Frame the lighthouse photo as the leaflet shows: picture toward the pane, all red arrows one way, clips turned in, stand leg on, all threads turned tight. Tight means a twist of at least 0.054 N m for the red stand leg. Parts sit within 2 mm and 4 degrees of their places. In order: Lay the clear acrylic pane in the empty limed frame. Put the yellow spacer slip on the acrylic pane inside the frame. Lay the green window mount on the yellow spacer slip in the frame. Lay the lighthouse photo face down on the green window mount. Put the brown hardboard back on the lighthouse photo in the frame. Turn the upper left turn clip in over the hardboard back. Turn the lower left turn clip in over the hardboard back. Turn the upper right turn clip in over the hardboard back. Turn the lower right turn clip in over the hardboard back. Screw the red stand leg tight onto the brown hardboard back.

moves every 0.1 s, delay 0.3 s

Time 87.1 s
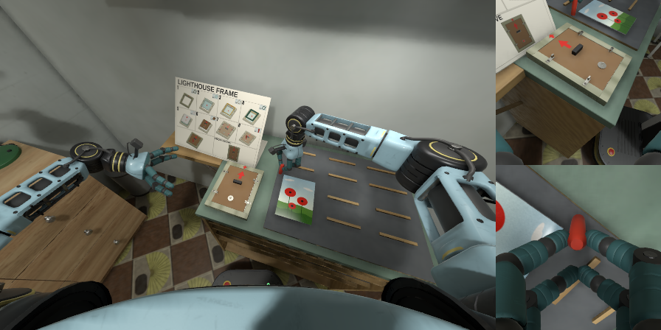C553 R538633352500600500465500594010t519486630i519513630m481505628r481494628e589563296 L438611330589544512521485403112t519588617i519412617m481412618r481587618e376573249

R452482474500479500500
R445486469500475500500
R441490467500473500500
R441493467500472500500
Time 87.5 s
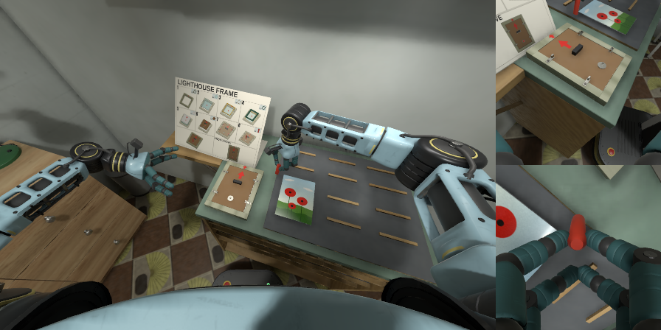C553 R531628349500600500457500590010t519486630i519513630m481505628r481494628e587562297 L438611330589544512521485403112t519588617i519412617m481412618r481587618e376573249

R441496467499472500500
R441499467499473501500
R444501468499476501500
R449503471500479501500
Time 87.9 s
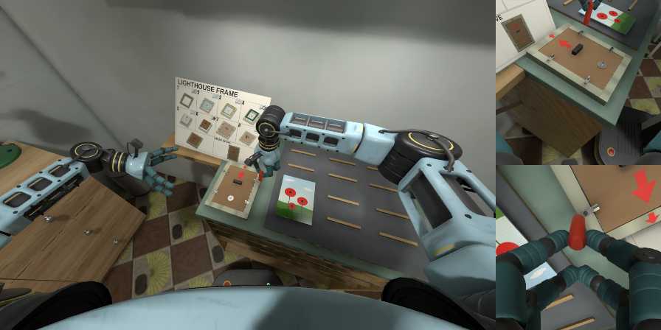C553 R511624338501600500431500572010t519486630i519513630m481505628r481494628e578561301 L438611330589544512521485403112t519588617i519412617m481412618r481587618e376573249

R462504477500485501500
R475504484500491501500
R488503491
hold
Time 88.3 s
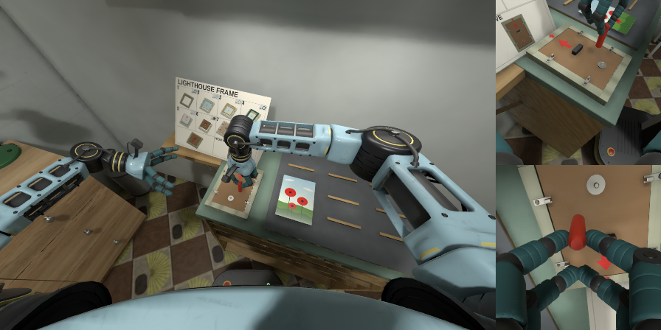C553 R491624328501600500413501549010t519486630i519513630m481505628r481494628e564562304 L438611330589544512521485403112t519588617i519412617m481412618r481587618e376573249

hold
hold
hold
R500500499
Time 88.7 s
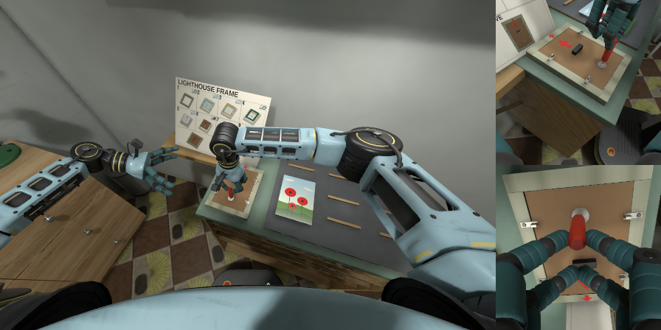C553 R485626324500600500409500541010t519486630i519513630m481505628r481494628e558563304 L439611330589544512521485403112t519588617i519412617m481412618r481587618e376573249

R499501499500500499500
R499503500
R499504500
R499504500
R500504499
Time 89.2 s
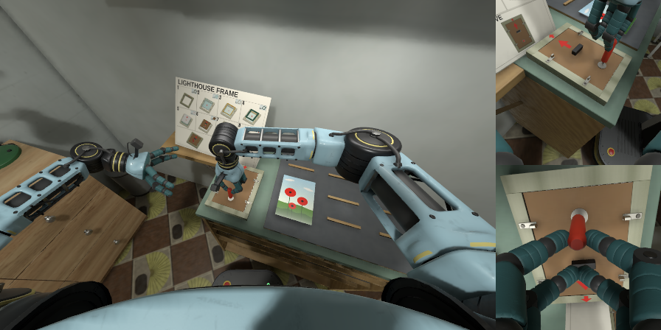C553 R484626324501600499409501541010t519486630i519513630m481505628r481494628e558563304 L439611330589544512521485403112t519588617i519412617m481412618r481587618e376573249

R501505499
R501505498
R501504499
hold
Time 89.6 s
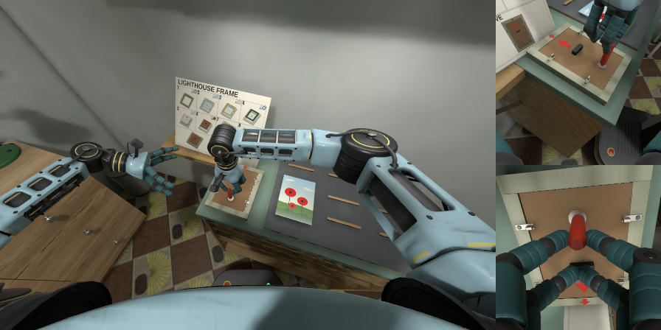C553 R484628324501600499409501542010t519486630i519513630m481505628r481494628e557563304 L439611330589544512521485403112t519588617i519412617m481412618r481587618e376573249

hold
hold
R503500498500514500500
R505500496500530500500
R507500494500549500500
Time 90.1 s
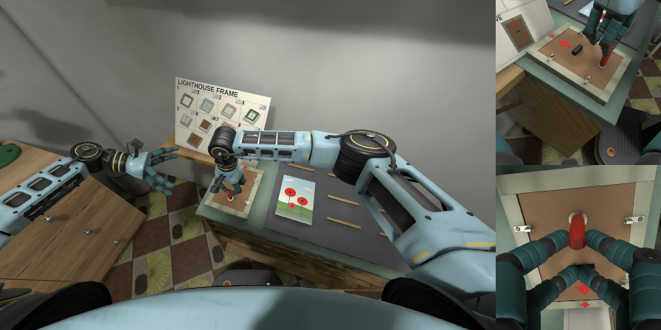C553 R483629324501600499409501541010t519486630i519512630m481505628r481494628e556564304 L438611330589544512521485403112t519588617i519412617m481412618r481587618e376573249

R507500491500562500500
R506500489500569500500
R504500488500572500500
R502500488500573500500
